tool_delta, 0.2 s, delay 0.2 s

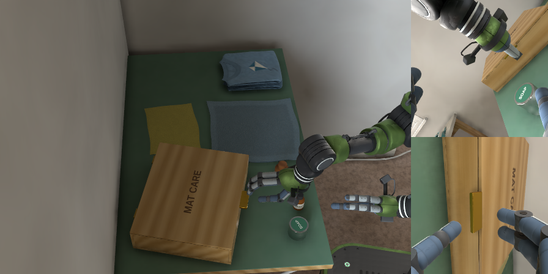R 130 1237 880, -82 57 4, -57 -82 2, 41, tips 0 -30 145, 12 29 147, -12 29 147. L 353 1193 811, -100 -4 4, -2 86 51, 126, tips 0 75 145, 12 -74 147, -12 -74 147. Base. Camera 1349, -1 75 66, 100 1 0

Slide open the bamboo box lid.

R500506541500500500501t500500500i500500500m500500500 L500500500 B500500500
